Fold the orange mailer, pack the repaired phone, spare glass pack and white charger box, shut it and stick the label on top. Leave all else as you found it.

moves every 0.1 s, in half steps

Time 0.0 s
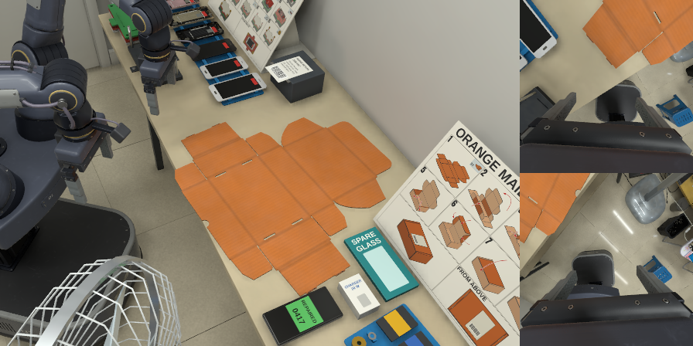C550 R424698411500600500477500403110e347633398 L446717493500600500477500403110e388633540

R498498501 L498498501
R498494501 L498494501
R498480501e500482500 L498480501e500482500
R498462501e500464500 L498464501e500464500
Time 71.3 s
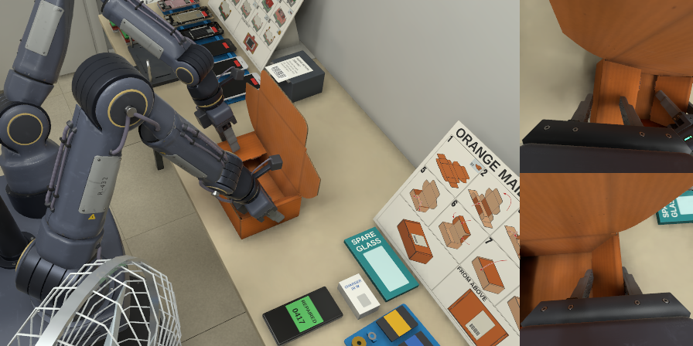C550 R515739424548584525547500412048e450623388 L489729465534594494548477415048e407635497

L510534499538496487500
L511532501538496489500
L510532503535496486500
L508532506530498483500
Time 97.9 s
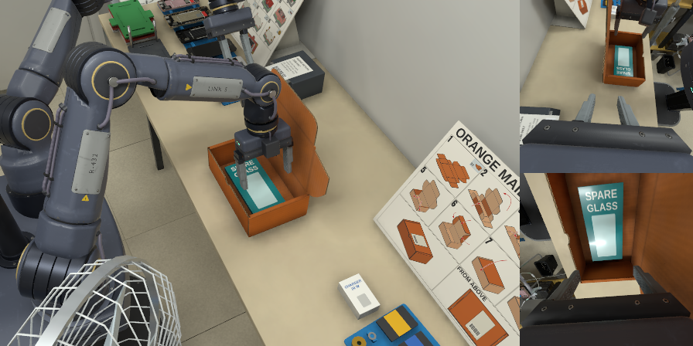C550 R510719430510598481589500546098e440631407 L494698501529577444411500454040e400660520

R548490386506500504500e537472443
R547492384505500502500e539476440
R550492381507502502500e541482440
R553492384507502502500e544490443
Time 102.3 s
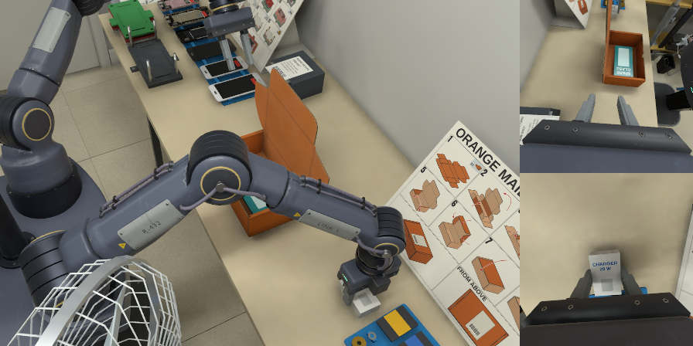C550 R558741372499600500590501543049e488650377 L495698501529577444411500454040e400660520

R474432509e466458505
R443436518
R419442528500498500500
R405444533
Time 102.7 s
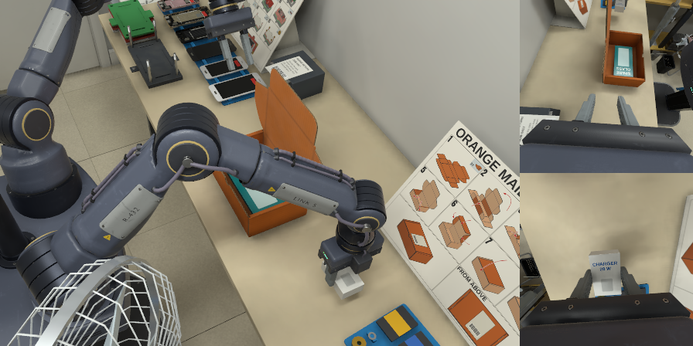C550 R548729376500600500590500544049e477637378 L494698501529577444411500454040e400660520

R404450540
R411458550e425448509
R424470567e437466520
R438484583e453482529
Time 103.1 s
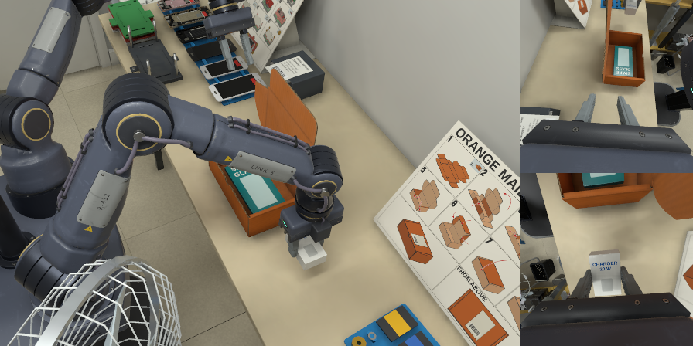C550 R527720389500600500590500544049e460625379 L494698501529577444411500454040e400660520

R445494597e462494538
R450498606e469500545
R453500609e473506550
R455502609502498499500e473510551
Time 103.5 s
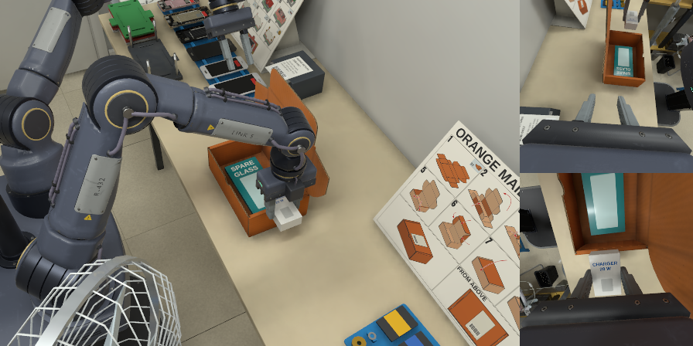C550 R517720412500600500590500544049e452624388 L494698501529577444411500454040e400660520

R456502606
R454502607
R454502605
R454502605e477524555
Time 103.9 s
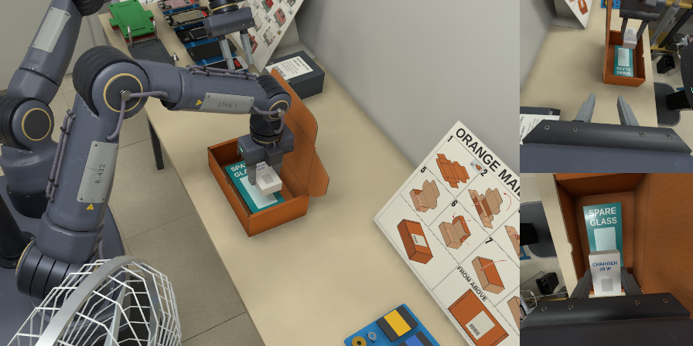C550 R508721433500600500590500545049e447627398 L494698501529577444411500454040e400660520

R465500582
R481500538
R496498506
R501498496
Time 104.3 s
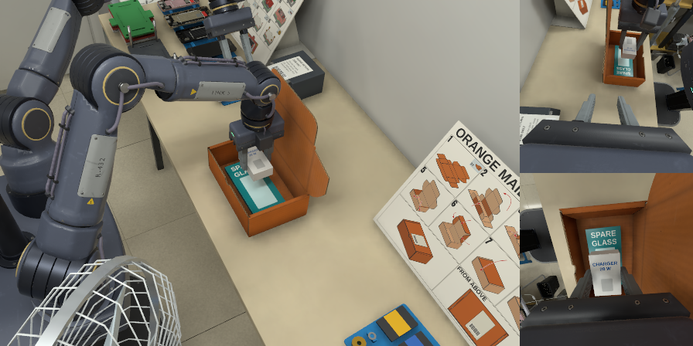C550 R504721444500600500589500545049e444630404 L494698501529577444411500454040e400660520

hold
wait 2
R501498496
hold
R501498496
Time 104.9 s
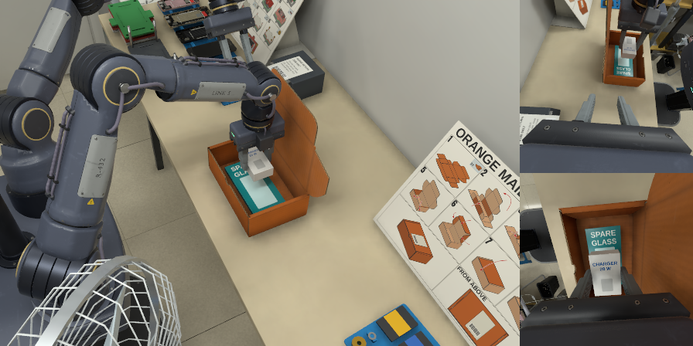C550 R504721443500600500589500545049e444630404 L494698501529577444411500454040e400660520

hold
hold
R499524496
R499548496500502500500
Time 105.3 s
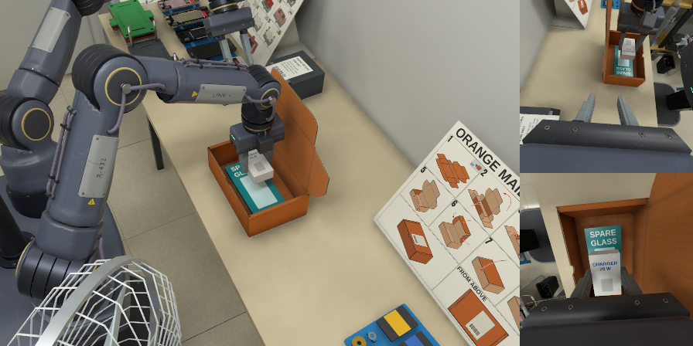C550 R504725443500600500590500544049e445630404 L494698501529577444411500454040e400660520

R499560496
R497558499
R499546496e509520520
R499528496500500500514
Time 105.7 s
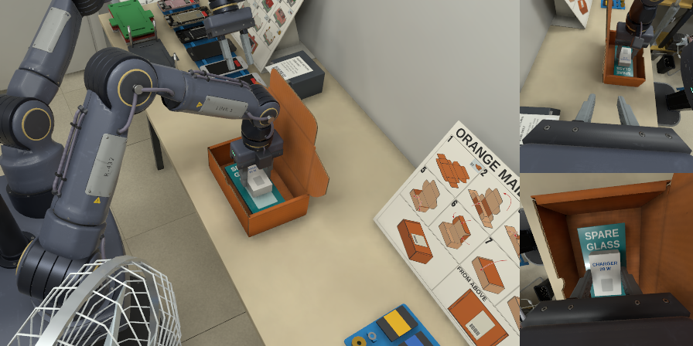C550 R504735443500600500590500544049e447634408 L494698501529577444411500454040e400660520

R499512498
R499504498
hold
hold
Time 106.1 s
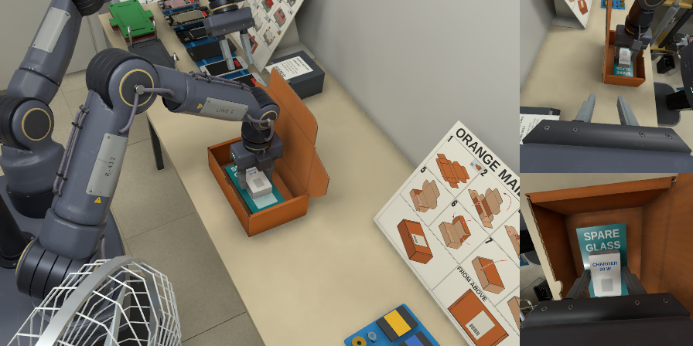C550 R504737443500600500590500544063e448635409 L494698501529577444411500454040e400660520

hold
hold
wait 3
R499460496
R501422491
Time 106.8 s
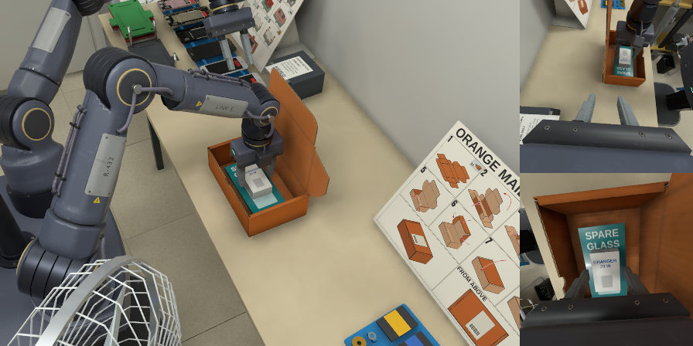C550 R504732443500600500590500544063e447634408 L494698501529577444411500454040e400660520

R510414473503500501500
R520428453505500502471
R530438433508500504500e511470445
R534446421508500504500e515474444
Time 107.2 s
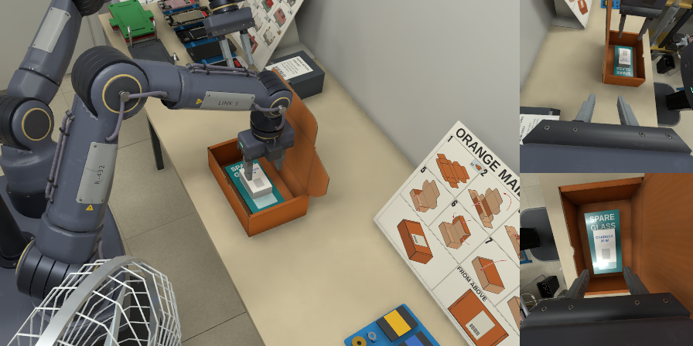C550 R509717432498600504590500544063e447626397 L494698501529577444411500454040e400660520

R538446413508500506500e519476438
R538446413508500506500e521482438
R538446415508500504500e520486442
R540448421508500504500e521492450 L501498496500500500494
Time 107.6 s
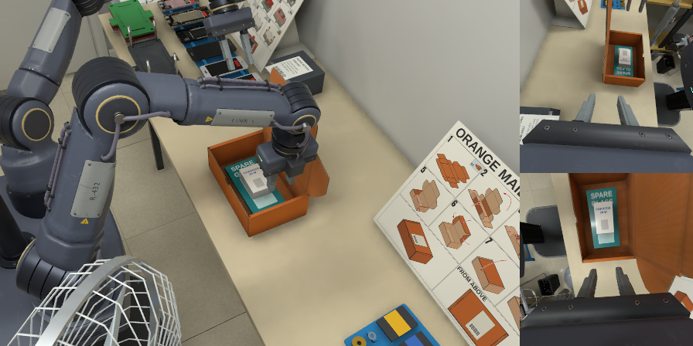C550 R517705414495599510590500544034e450622384 L494698501529577444411500454040e400660520

R547448439508498504500 L513502483500504500500
R558448465508498504500 L526510470501506502500
R568452496506500506500 L533512466501508502500
R574454517506500506500 L531510466500508500500
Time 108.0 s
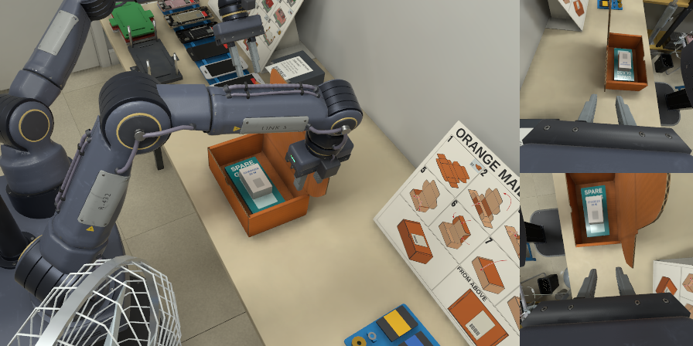C550 R531695409490598515590502544034e459625380 L500700495526578442409499458034e407661518

R566468532505500502500 L518506479500504500500
R554480539504500501500
R528492526
hold
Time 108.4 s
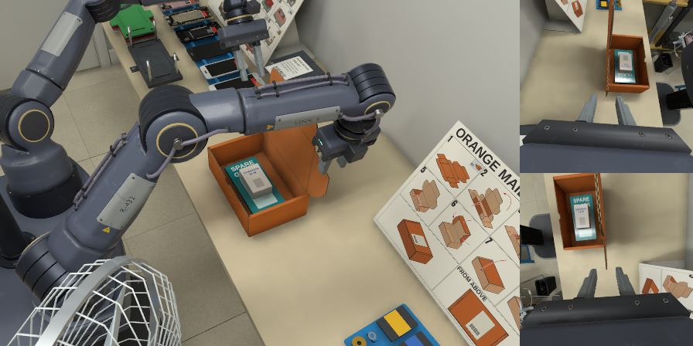C550 R540691415489598518589502545034e471634384 L502700494525578442409499459034e409662517

L497498497
hold
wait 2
R498500501
L498500501
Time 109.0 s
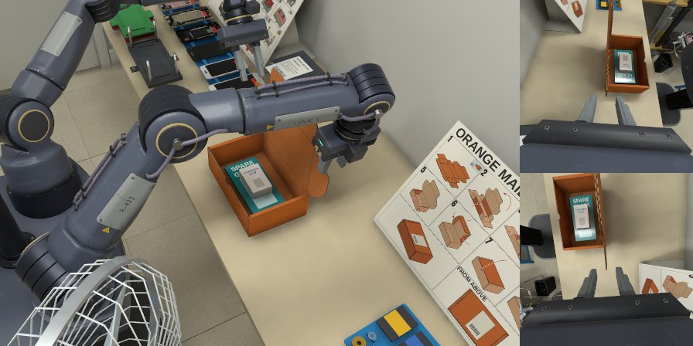C550 R540691415490598518589501545034e471634384 L502700493525578442409499459034e409662517

hold
hold
hold
hold
Le504520507
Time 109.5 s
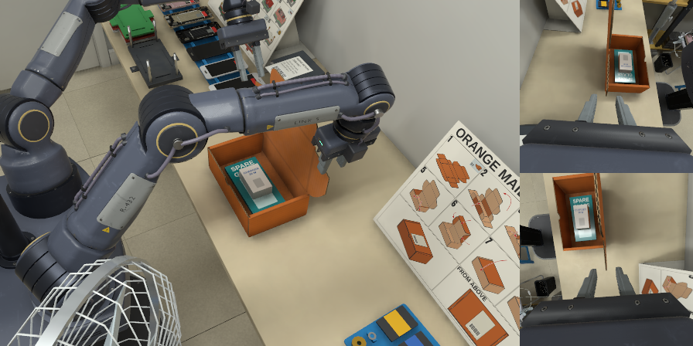C550 R540691416490598518589501545034e471634384 L502701494525578442409499459034e409662517

Le506536513
Le509542514
Le510540511
Le510538509
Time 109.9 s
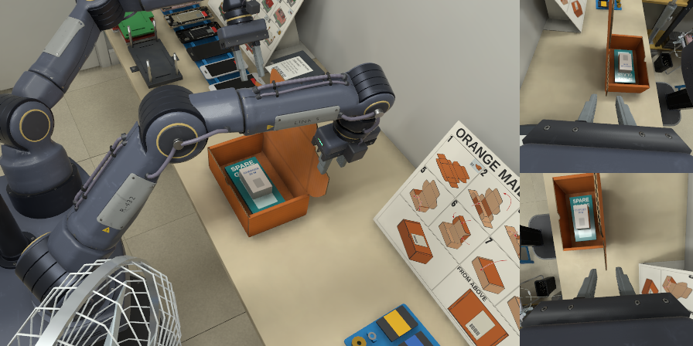C550 R540691416490598518589501545034e471634384 L502701494525578442409499459034e410670520

Le508528506
hold
hold
R497502499 L499500496
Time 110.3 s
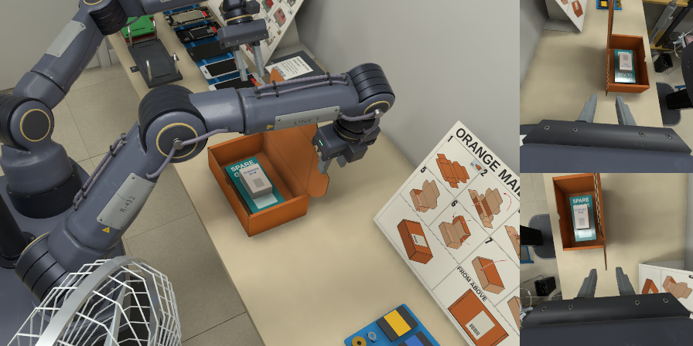C550 R540691416490598518589501545034e471634384 L502701494525578442409499459034e411673521

R494522502 L501512485500498500500
R491544505502500499500e496502512 L506526475500496500500
R490556508 L507534470502494499500
R492554507501500497479 L505534471501494497479
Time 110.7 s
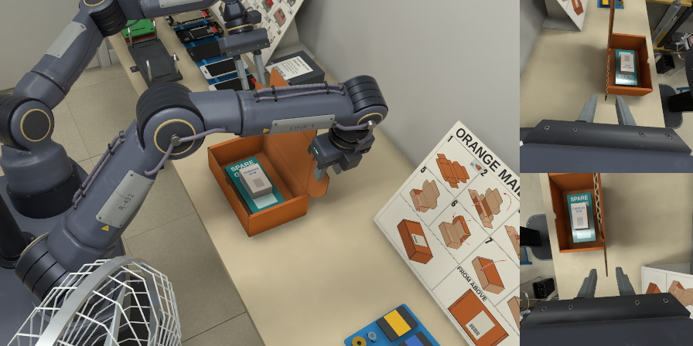C550 R539698417490598518589501545034e469634386 L503705490526578443410499457034e410675522

R494538506 L505526477
R497522503500500500500 L504516486
R498510501 L501506491
hold
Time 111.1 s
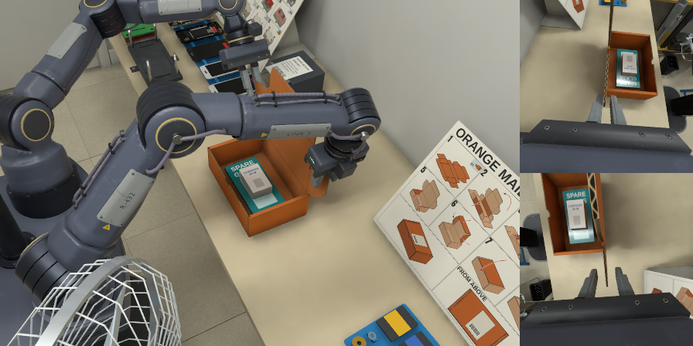C550 R539705418490598519589501545025e470634386 L504710486528578444410500455013e410676522

L499498498
hold
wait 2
R499500498500500500496 L497498499500500500496
hold
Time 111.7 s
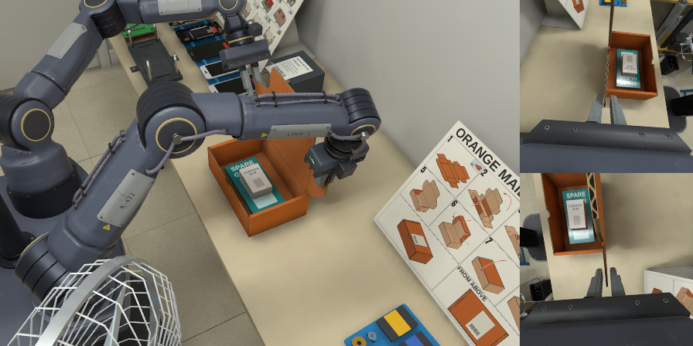C550 R539705418490598518589501545013e470634386 L504710486528578443410500455013e410676522

R497498499
L499498498500500500497
hold
R499500498500500500497 L499498496500500500497
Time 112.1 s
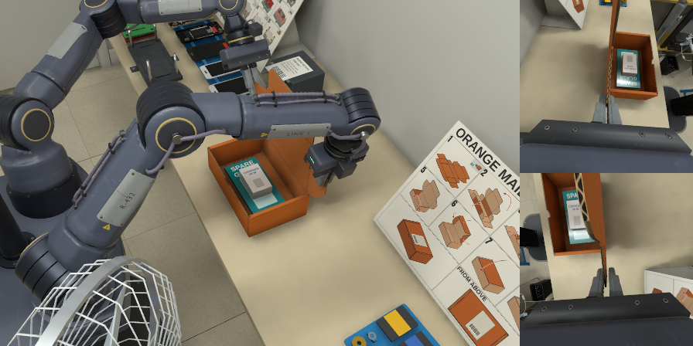C550 R538705418490598518589501545003e469634386 L504710486528578443411500455003e410676522

hold
R499500498500500500497
L499498498500500500505
hold
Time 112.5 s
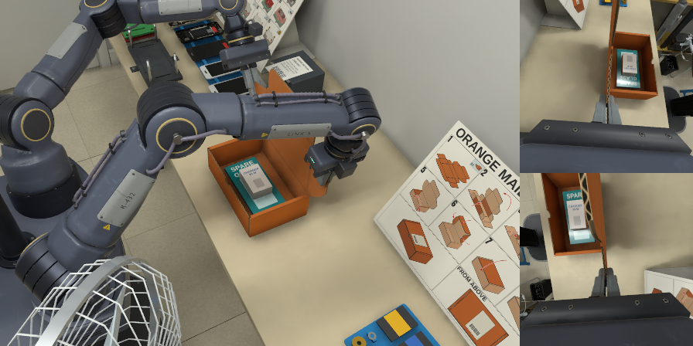C550 R538705418490598518589501545002e470634387 L504710486528578443411499455002e410676522

R494500496500514500505 L494498496500486500500e486500507
R485500494498538501500 L486498490501462502500
R477498493498556501500 L480498484501446502500
R475498494498560501500e459474510 L478498480501442502500
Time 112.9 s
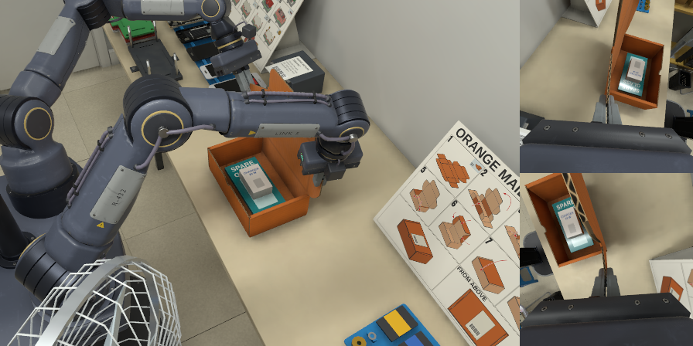C550 R536705417494598520597501523002e465631386 L502710485540578452424499435002e401672525

R473500496500562500500e454476514 L480498477500440500500e444432492
R472500499501562497500 L483498476502440499500e455420475
R470500500501560496500 L485500474503440497500e468402456
R469502502502558495500 L486502471504442494500
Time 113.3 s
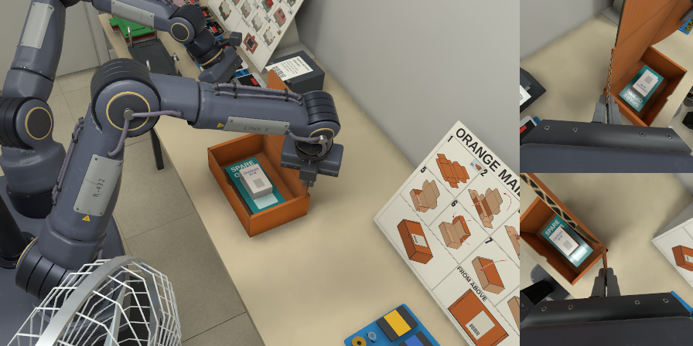C550 R530705417507598521596499472003e454625388 L498710480560577478465501406003e390654520

R470502504504558494500 L488502470504444492500
R472502505504552494500 L491504474502448493500
R477502508504548494500 L493504475502452493500e523418407
R480502509507546496500 L494504477500454494500
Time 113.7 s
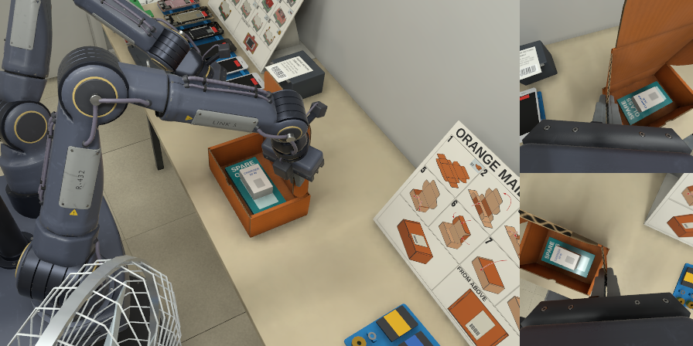C550 R525706418519596520578497438002e443622390 L496711474568573504502503400002e391632501

R478504510507546496500e453500529 L496504476500452494500
R478504510508546493500e452504533 L499506477499454492500
R479506512510548492500 L500506477500452487500
R478508510513546489500 L500508477500452483500
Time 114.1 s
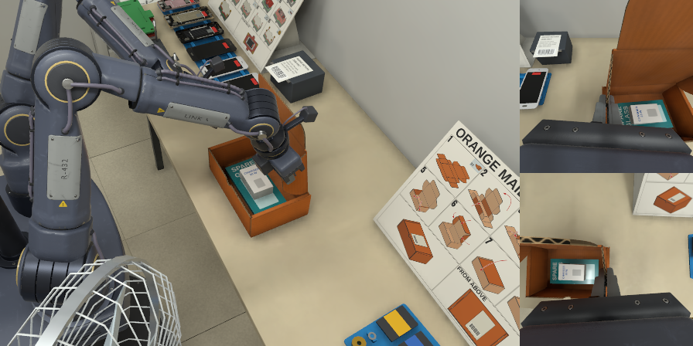C550 R520707421531593518552499414003e432622396 L495712469568568528537502407003e401629492

R477510508514540487500 L499512477501458478500
R478514503517528481500 L494514483506470475500
R480516496517514477500 L492518488510484473500
R480520492516504473500 L489520491514494472500
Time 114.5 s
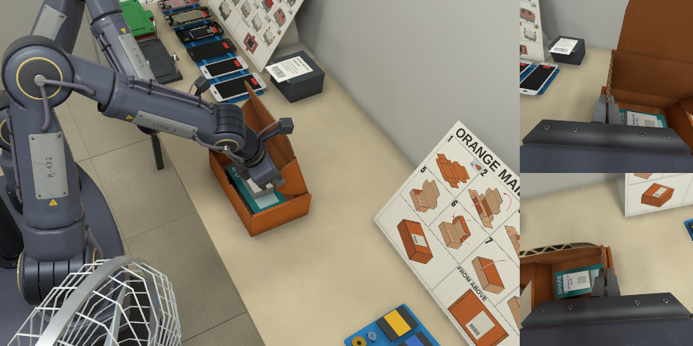C550 R516711421549584522536504407003e422621396 L494715466574551544553497415003e414633488

R482522489514498472500 L487520494514500474500
R483524489510496473500 L488520496514504474500
R485526488509494476500 L489520498516506478500
R490516491507494483500 L493514498512504485500
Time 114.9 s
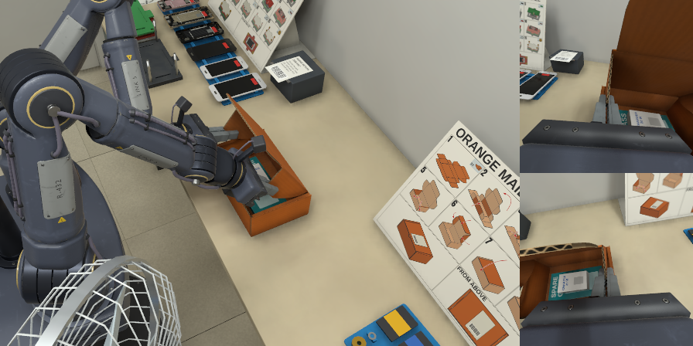C550 R513715420563572530539504408003e430615378 L492719466583533546549497413003e426640487

R496506493501496491500
R497500499 L497500499502500499500
hold
R498498501500500500521
hold
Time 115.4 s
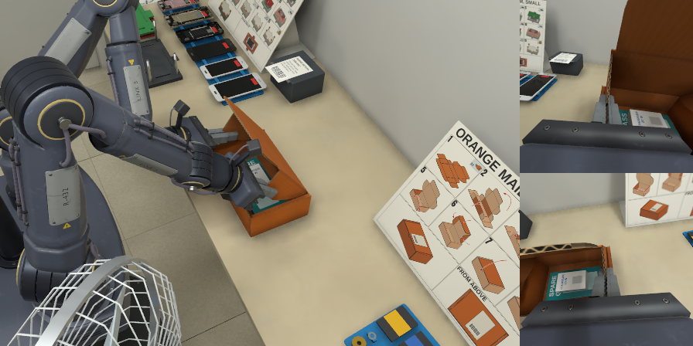C550 R513716419565569531541503409002e434614373 L492720465584529545548498412002e428642486

hold
hold
hold
hold
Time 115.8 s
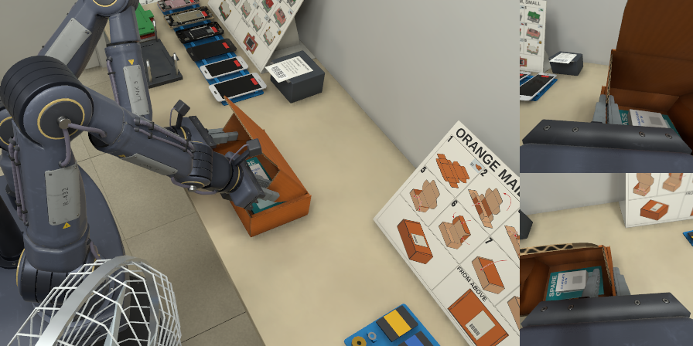C550 R513716419565569531541503409024e434614373 L492720465584530545548498412002e428642486

hold
R489486493
R473464482
R466448474496494501500
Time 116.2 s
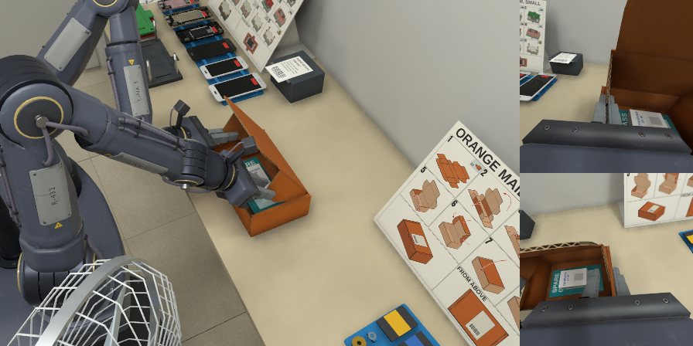C550 R510712417565569531541503409024e427613372 L492720465584530545548498412002e428642486

R492442465487476505500e428498493
R526444459477458506500e476498487
R542448456471448508500
R541454458469446509500
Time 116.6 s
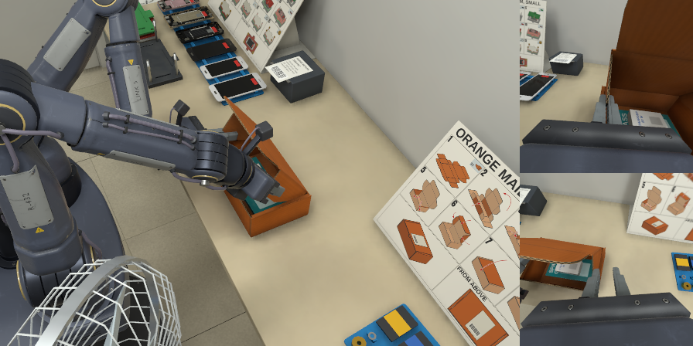C550 R514700408550578537568491427024e420612369 L491720465584530546548498412002e428642486

R539460472468448507500
R537464490468448507522
R536470511469448509500
R535472522469446509500e561516549
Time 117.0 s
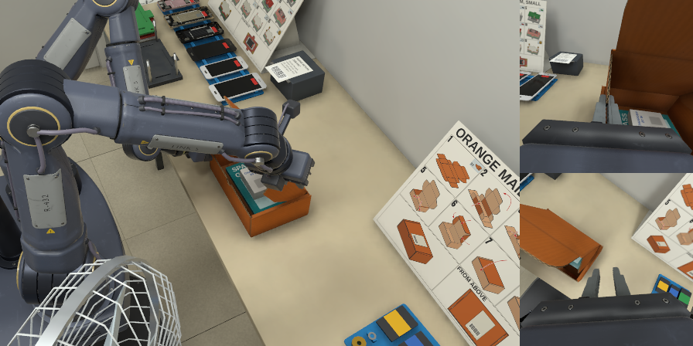C550 R523692407531589533591482462024e431613370 L491720465584529546548498412002e428642486

R533476529471448508500e562522557
R530476532471446508500e562528557
R521478535469446509500
R507480540468446507500
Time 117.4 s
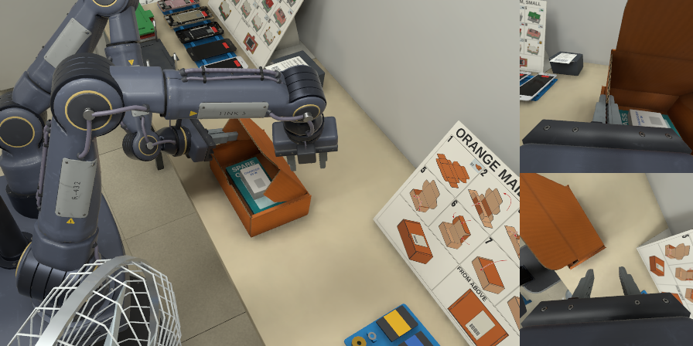C550 R528688413516596523599484500046e444619382 L491720465584529546548498412002e428642486

R487484547472450505500
R466490556475454507500
R449494568477460506500
R440498578480468505500e484518552
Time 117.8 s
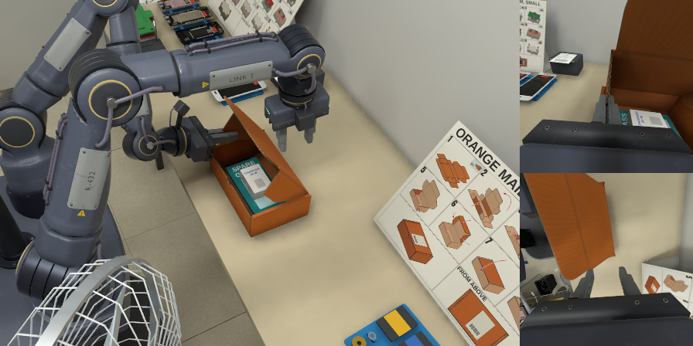C550 R521686428506600505592493539046e447623391 L491720465584529546548498412002e428642486

R439502580491482503500e475516549
R442506577
R466504548
R488502515
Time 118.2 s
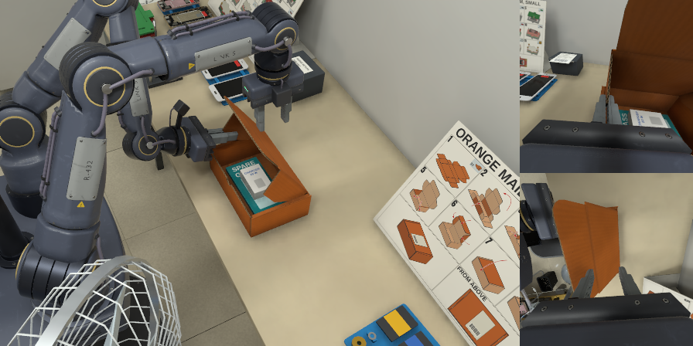C550 R512687441505600502590495544046e442626399 L491720465584529545548498412002e428642486

R499500498500500500500
hold
R497502497
R482514491
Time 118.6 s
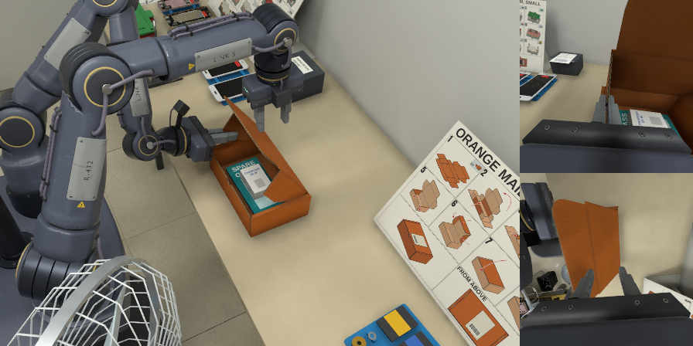C550 R511688440504600502589495544046e442626399 L491720465584529545548498412002e428642486

R467526484
R464536483
R469544483
R479552488
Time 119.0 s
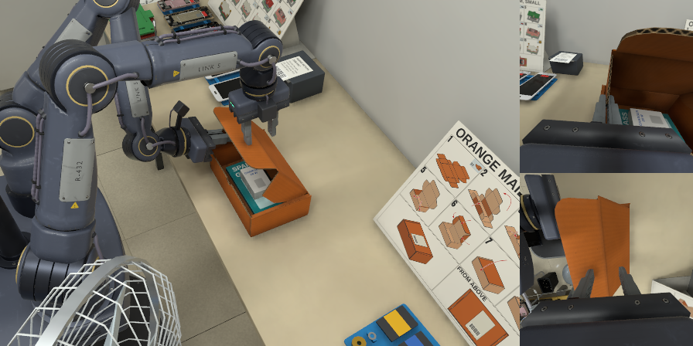C550 R505695437504600502589495544045e436623396 L491720465584529545548498412003e428643486

R489556493e496504512
R505554502e508514523 L500494500
R520550510e522522526
R518534509e520518521
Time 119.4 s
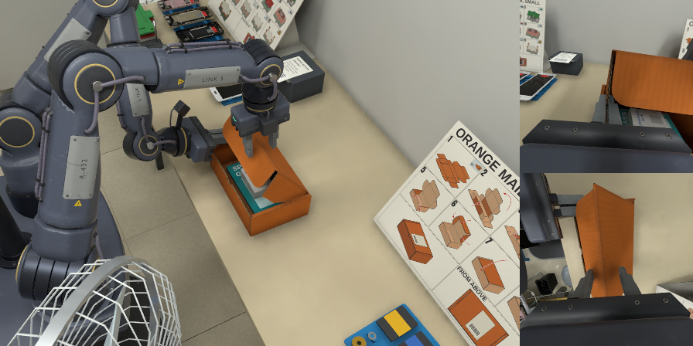C550 R507705438504600502589496544046e438625399 L492720465584530545548498412003e428642486

L497494499499498498500
L497496497
hold
L499498498499502498517
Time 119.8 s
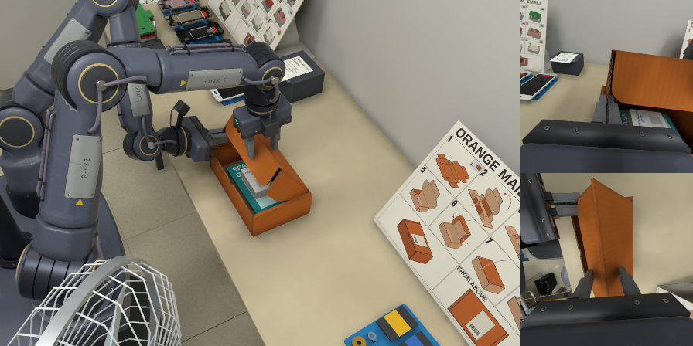C550 R507706438504600502589496544046e439626400 L492720465584530546549497413002e428642486

hold
R500502500
hold
hold
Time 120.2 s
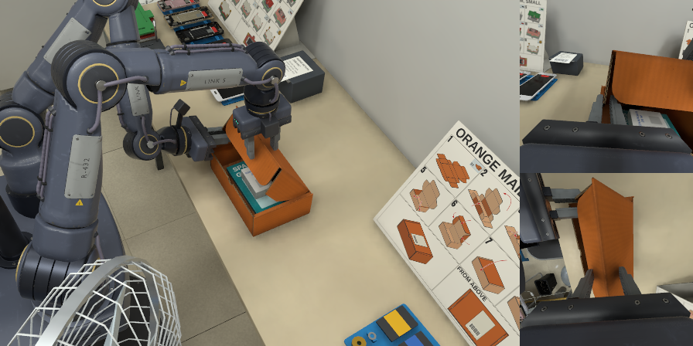C550 R507706438504600502589495544046e439626400 L492720465584529545548497413018e428642486

hold
L495498498
L480492490
L463486479
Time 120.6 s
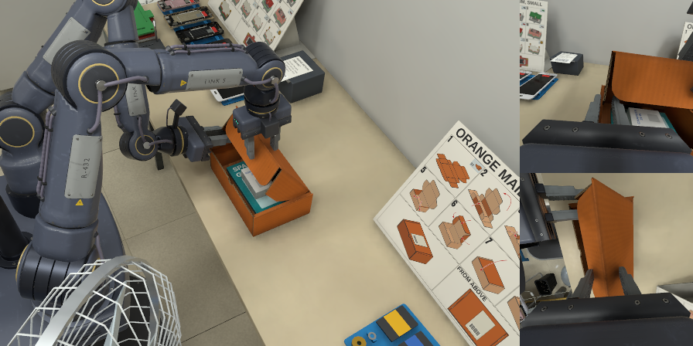C550 R507706438504600502589496544046e439626400 L489719464584529545548497412020e427642486

L453484474
R500502500503500497491 L455484480
R490506495506500487500 L460484514
R480514490511500475500 L467484545503502503500
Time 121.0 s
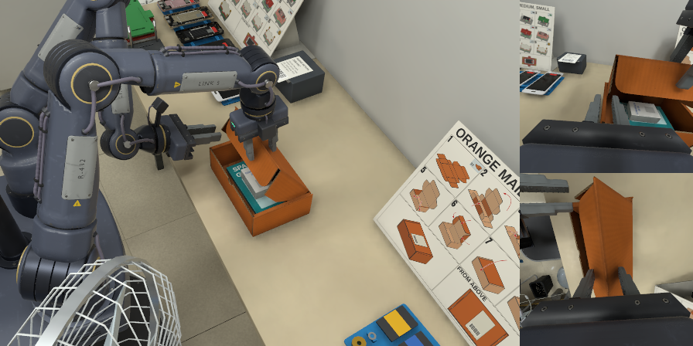C550 R506707438510599505589489544040e436624399 L480716464584530545548497412020e424638485

R473520488514500472500 L477484550508516518500
R475524488516500471500 L488484538516532533500
R477530489516500471500 L496480531520540540500
R480532490514500472500 L500480525521542543500
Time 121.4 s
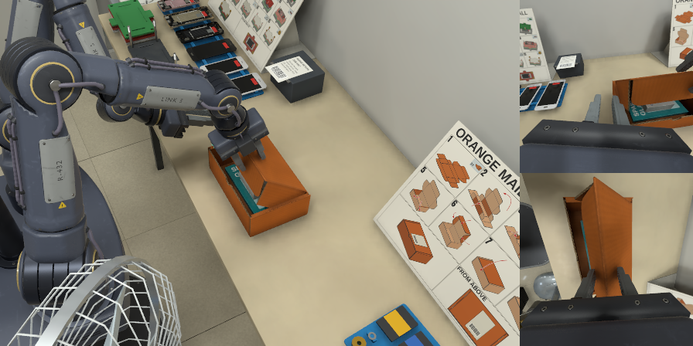C550 R501712436531594516584465542039e425619392 L478712473584545530525517405020e398626489

R482534491514500472497 L503482520519542544500
R487532492512500473500 L500484513518540540495
R489526493510500480500 L501486510514532533500e452476459
R492518494508500487500 L501488504510524522500e476484468
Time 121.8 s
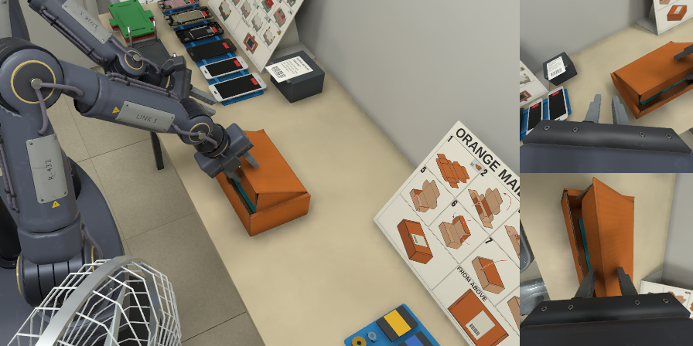C550 R499718434546586523577449538039e419618391 L478709476576562518497530405020e379619481

R494514496505500490500 L503492501508518516500
R494514496505500490500 L501494504508516516500
R496514495505500490500 L502492506508516516495
R497510497504500492513 L502492506510516516500
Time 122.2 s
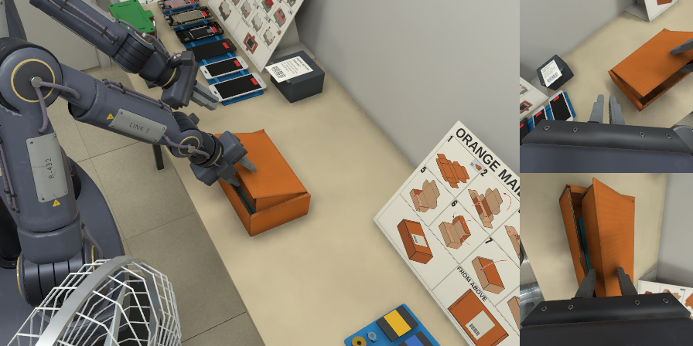C550 R498721434553580527572440536039e418619392 L479707478569571511480535408009e377617478

L504494507511518519497
L508494506510522522500
L508496504510524522497
L513498502509528526500
